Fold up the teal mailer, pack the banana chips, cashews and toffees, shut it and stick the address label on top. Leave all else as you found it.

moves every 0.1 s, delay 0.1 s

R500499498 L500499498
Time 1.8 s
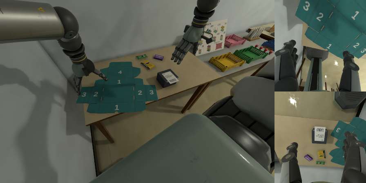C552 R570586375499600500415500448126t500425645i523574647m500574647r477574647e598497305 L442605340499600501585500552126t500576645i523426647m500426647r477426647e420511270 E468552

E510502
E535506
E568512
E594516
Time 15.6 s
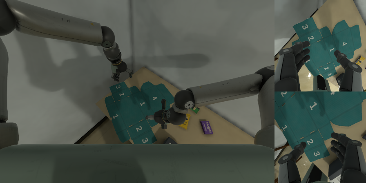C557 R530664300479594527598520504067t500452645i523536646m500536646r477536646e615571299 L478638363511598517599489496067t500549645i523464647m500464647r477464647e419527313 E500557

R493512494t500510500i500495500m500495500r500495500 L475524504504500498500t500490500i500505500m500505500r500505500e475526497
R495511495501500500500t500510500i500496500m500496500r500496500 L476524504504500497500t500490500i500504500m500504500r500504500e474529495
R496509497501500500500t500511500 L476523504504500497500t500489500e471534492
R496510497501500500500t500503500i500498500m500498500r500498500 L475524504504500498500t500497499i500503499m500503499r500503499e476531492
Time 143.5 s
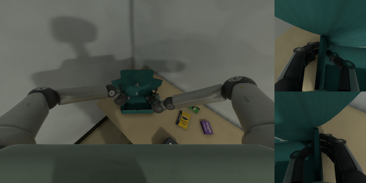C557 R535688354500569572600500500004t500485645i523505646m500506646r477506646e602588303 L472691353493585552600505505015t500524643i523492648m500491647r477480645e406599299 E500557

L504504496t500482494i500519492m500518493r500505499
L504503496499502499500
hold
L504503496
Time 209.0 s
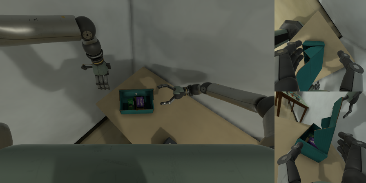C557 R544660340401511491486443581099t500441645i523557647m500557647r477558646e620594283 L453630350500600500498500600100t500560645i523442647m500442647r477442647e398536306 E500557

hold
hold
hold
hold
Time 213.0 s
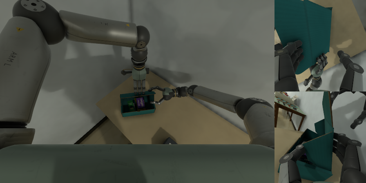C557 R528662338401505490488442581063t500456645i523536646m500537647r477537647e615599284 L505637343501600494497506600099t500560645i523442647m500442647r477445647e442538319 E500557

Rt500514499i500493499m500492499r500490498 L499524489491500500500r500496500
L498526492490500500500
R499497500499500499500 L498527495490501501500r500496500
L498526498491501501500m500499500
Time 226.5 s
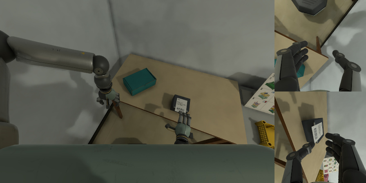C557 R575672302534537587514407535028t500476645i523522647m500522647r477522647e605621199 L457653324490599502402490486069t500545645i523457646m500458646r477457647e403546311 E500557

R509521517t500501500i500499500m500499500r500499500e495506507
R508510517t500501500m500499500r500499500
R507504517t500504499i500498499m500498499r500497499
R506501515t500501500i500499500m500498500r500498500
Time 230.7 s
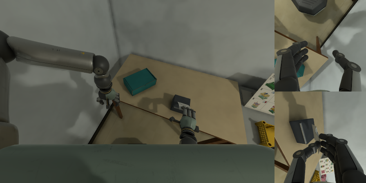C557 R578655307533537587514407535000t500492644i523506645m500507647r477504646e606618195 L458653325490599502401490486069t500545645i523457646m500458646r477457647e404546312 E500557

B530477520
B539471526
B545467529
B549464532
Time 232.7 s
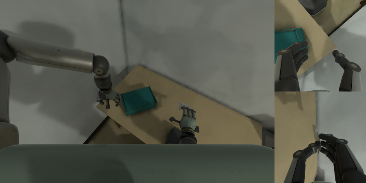C557 R578655307533538586514407535000t500492644i523506645m500507646r477504646e605618194 L457653324490599502402490486069t500545645i523457646m500458646r477457647e403546311 E500557

R498499500500498500500 L502500500
R490499507500489499500 L513506508500497500500
R480499513499479499500 L525512516500494500500
R476499515499474499500 L532514520500492500500
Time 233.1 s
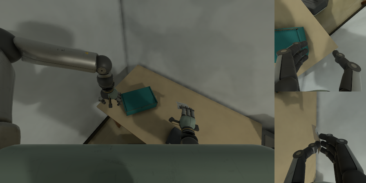C557 R573655310519538590507407537000t500492644i523506645m500507646r477504646e614614198 L463656328490599501402490482069t500545645i523457646m500458646r477457647e409549314 E500557

R476499515499473499500 L532514520500492500500
R475498514499472499500 L530514519500493500500
R475498514499472499500 L528513517500494500500
R475498514499473499500 L517507510501496500500
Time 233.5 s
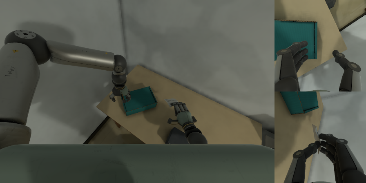C557 R563655316488539591493408538000t500492644i523506645m500507646r477504646e628603208 L475662335489599500405489472069t500545645i523457646m500458646r477457647e420554318 E500557

R474498515499473499500
R474498515499472498500 L498499499
R474498515499472498500
R476499516499473499500
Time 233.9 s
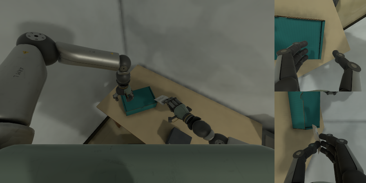C557 R550655324450541576474409532000t500492644i523506645m500507646r477504646e640590227 L478663337489599500405490470069t500545645i523457646m500458646r477457647e425556319 E500557

R477499516499473499500t500502500m500495498
R476498517499472498500
R475498517498472498500
R475498518498473498500
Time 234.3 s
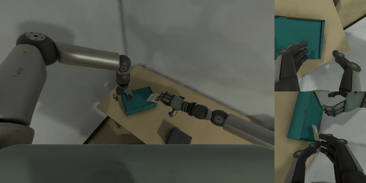C557 R539655331425543550462410521000t500492645i523506645m500507646r477504646e637594240 L478663337489599500405489470069t500545645i523457646m500458646r477457647e425556319 E500557

R475498518499473498500
R474498518499473499500
R474498518499473499500
R474498518499473498500
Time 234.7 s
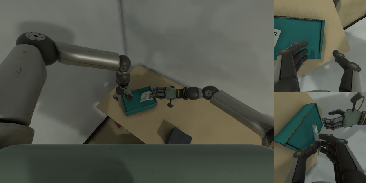C557 R528655339412545516455411505000t500492645i523506645m500507646r477504646e627602262 L478663337489599500405490470069t500545645i523457646m500458646r477457647e425555319 E500557

R473498518499473498500
R472500517498473498500
R474503515498475498500e443472574
R483509511500484497500e456473553 Le503498501
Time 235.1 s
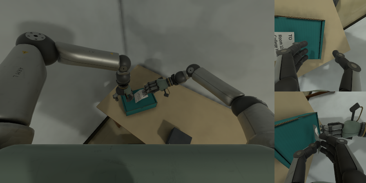C557 R516655345413546479456411489000t500492645i523506645m500507646r477504646e606596293 L478663336489599500405490470069t500545645i523457646m500458646r477457647e425555318 E500557

R493518507501492496500
R501521501502497495500
R505519500503500493500
R507518501503501492500
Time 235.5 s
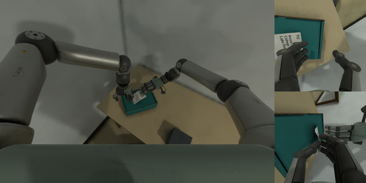C557 R516664347419553474450415483000t500492645i523506645m500507646r477504646e598593301 L478663336489599500405490470069t500545645i523457646m500458646r477457647e425555318 E500557

R505515501502500493500
R502508501501500495500
hold
hold
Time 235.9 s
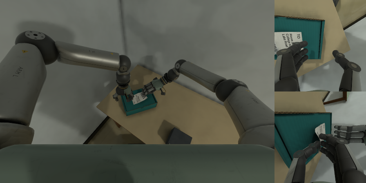C557 R518668348423559475444419482000t500492645i523506645m500507646r477504646e597592301 L478663336489599500405490470069t500545645i523457646m500458646r477457647e425555318 E500557

hold
R500499498
hold
R500499498
hold
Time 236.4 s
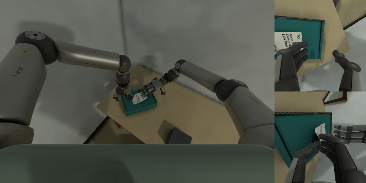C557 R518668348423559475444419482000t500492645i523506645m500507646r477504646e597592301 L478663336489599500405490470069t500545645i523457646m500458646r477457647e425555318 E500557

R500499498
hold
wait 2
L514507507
L527514514
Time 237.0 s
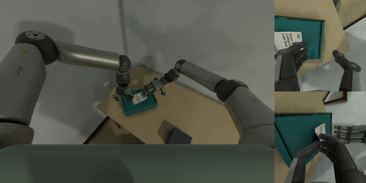C557 R518668348423559475444419482000t500492645i523506645m500507646r477504646e598592301 L478663337489599500405490470069t500545645i523457646m500458646r477457647e425555319 E500557

L524515511
L512512505
L503510501
L499510499
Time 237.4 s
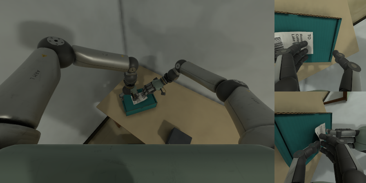C557 R518668348423559475444419482000t500492645i523506645m500507646r477504646e597592301 L487670341489599500405489470069t500545645i523457646m500458646r477457647e435560320 E500557

L498510498
L499510499
hold
L498506498
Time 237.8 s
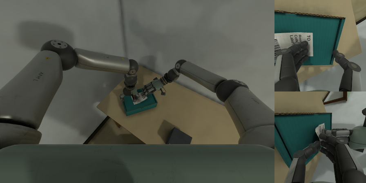C557 R518668348423559475444419482000t500492645i523506645m500507646r477504646e597593302 L487673342490599501405491470068t500545645i523459646m500459646r477459646e436563320 E500557

Li500498501m500497501r500498501
Li500497501r500497501
Rm500496498r500499500
Rt500501500m500498499 Lm500496501
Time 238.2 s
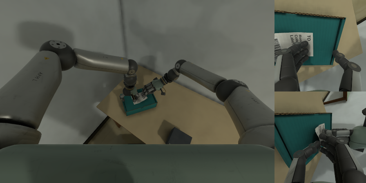C557 R518668348423559475444419482000t500492645i523506645m500507646r477504646e597592302 L487673342491600501405492470068t500545645i523459646m500459646r477459646e435563320 E500557

Rt500499500m500501500r500501500 Li500496501m500496501r500496501
Ri500501500
Rt500498500i500502500m500501500r500502500 Lm500495501
Rt500498500m500501500r500502500 Li500496501r500496501
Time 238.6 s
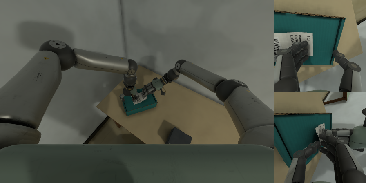C557 R518668348423559475444419482000t500491645i523506645m500508647r477505646e597593302 L487673342491600501405492470069t500545645i523458646m500458646r477458646e435563320 E500557

Rt500496500i500504500m500503500r500504500 Lm500495501
Rt500492500i500508501m500507500r500509501 Li500496501r500496501
Rt500487500i500511501m500510500r500512501 Lm500495501
Rt500485500i500510501m500509500r500511501 Li500495501m500494501r500495501
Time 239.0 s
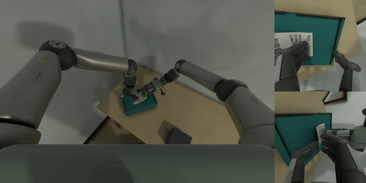C557 R518668348423559475444419482012t500485645i523514646m500514647r477512646e597592302 L487673342491600501405492470069t500545645i523458647m500458647r477458647e435562320 E500557

Rt500487499
Rt500491499r500504500
L500506499
Rt500498500
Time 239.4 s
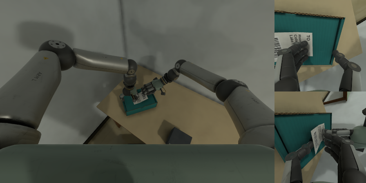C557 R518668348423559475444419482029t500473644i523520646m500519647r477519647e598593302 L487673342491600501405492470069t500545645i523457647m500458647r477457647e435562320 E500557

Rt500501500 Lm500494500
Rt500502501 Li500495500r500495500
Rt500504501
Rt500504501
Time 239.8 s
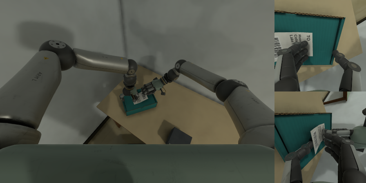C557 R518668348423559475444419482029t500473645i523520646m500520647r477520647e597592302 L487673342491600501405492470070t500545645i523458647m500457647r477458647e435562320 E500557

Rt500504500
Rt500504500
Rt500504500
hold
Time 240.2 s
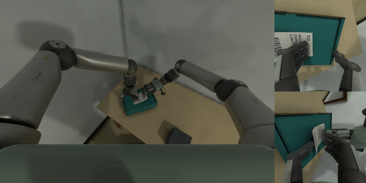C557 R518668348423559475444419482025t500477645i523520646m500520647r477520647e598592302 L487673342491600501405492470070t500545645i523457647m500457647r477457647e435562320 E500557

Li500494500
Lr500494500
hold
R500500500
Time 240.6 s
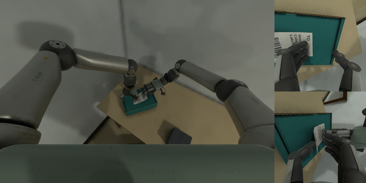C557 R518668348423559475444419482023t500479645i523520646m500520647r477520647e598592302 L487673342491600501405492470070t500545645i523456646m500457646r477457646e435562320 E500557

R501500500
R501499501
R502499501t500499500 Li500496501r500496501
hold
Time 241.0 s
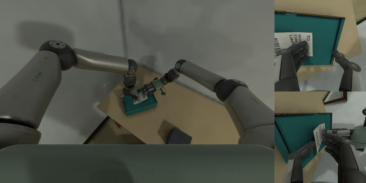C557 R519668349423559475444419482023t500479645i523520646m500520647r477520647e597592302 L487673342491600501405492470070t500545645i523456646m500457646r477456646e435563320 E500557

R502499500
hold
Lm500496501
Lr500497501
Rt500500499
Li500497501
Li500497500m500497500
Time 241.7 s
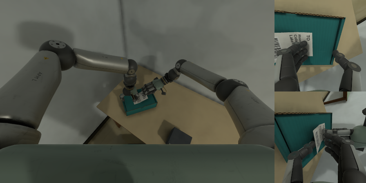C557 R519668349423559475444419482024t500478645i523520646m500520647r477520647e597592302 L487673342491600501405492470071t500545645i523456647m500456647r477456647e435562320 E500557

Lr500497500
hold
Li500497500
hold
Rt500501500
R501499500 Li500498501m500497501r500497501
Lr500498501
hold
R500500499 Li500498500
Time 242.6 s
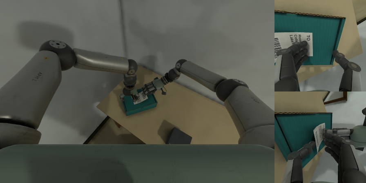C557 R519668349423559475444419482024t500478645i523520646m500520647r477520647e597592302 L487673342491600501405492470070t500545645i523457647m500457647r477457647e435562320 E500557

R501500499 Lm500497500r500497500
hold
R501499500
R501499500
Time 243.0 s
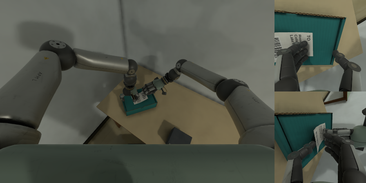C557 R520668349423559475444419482024t500479645i523520646m500520647r477520647e597592302 L487673342491600501405492470070t500545645i523457646m500457646r477457646e435562320 E500557

R501500500 Lm500497501
hold
hold
hold
